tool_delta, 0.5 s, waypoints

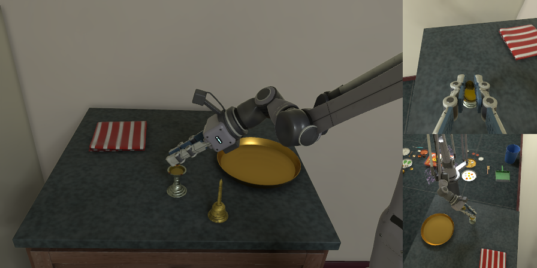R -37 425 621, -77 63 11, 15 1 99, 14. Camera 531, 2 51 86, 100 -4 0

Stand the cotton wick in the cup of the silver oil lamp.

R487502504500500500495
